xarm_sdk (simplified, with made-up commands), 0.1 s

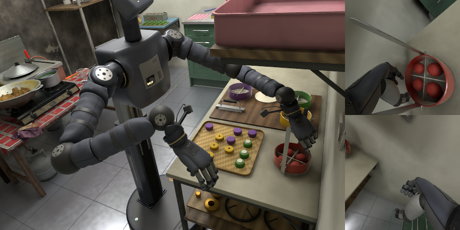R 539 -295 245, 0 0 -100, 100 0 0, 47, tips 15 16 124, 21 78 125, 4 79 125, -12 79 122, -28 81 109. L 731 165 89, 29 22 -93, -60 80 0, 24, tips 15 -19 124, 15 -74 126, 7 -43 73, -10 -41 64, -22 -40 58. Base. Camera 858 -731 833, -56 62 -55, 79 60 -14
right.set_servo_cartesian([538.8, -294.8, 245.2, -180.0, 0.0, 90.0])
right.set_gripper_position(420)
right.move_thumb(15.2, 15.9, 124.1)
right.move_index(21.0, 78.0, 125.2)
right.move_middle(4.0, 78.6, 125.1)
right.move_ring(-12.4, 79.2, 121.7)
right.move_little(-27.5, 80.7, 109.4)
left.set_servo_cartesian([731.4, 164.6, 89.1, 179.9, 21.6, -142.9])
left.set_gripper_position(217)
left.move_thumb(14.6, -19.3, 124.1)
left.move_index(15.1, -74.4, 125.5)
left.move_middle(6.6, -43.2, 73.3)
left.move_ring(-9.9, -41.0, 64.1)
left.move_little(-21.8, -39.8, 58.2)
base.move(0.0, 0.0, 0.0)

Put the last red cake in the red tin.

right.set_servo_cartesian([538.6, -294.8, 245.4, -180.0, 0.0, 90.0])
right.set_gripper_position(422)
right.move_thumb(15.3, 15.6, 124.1)
right.move_index(21.0, 78.1, 125.2)
right.move_middle(4.1, 78.6, 124.9)
right.move_ring(-12.5, 79.0, 121.7)
right.move_little(-27.5, 80.6, 109.4)
left.set_servo_cartesian([731.4, 164.8, 88.4, 179.9, 21.5, -142.9])
left.set_gripper_position(222)
left.move_thumb(14.8, -19.9, 124.2)
left.move_index(15.1, -74.9, 125.6)
left.move_middle(6.6, -43.2, 74.1)
left.move_ring(-9.9, -40.0, 65.4)
left.move_little(-20.8, -39.8, 59.0)
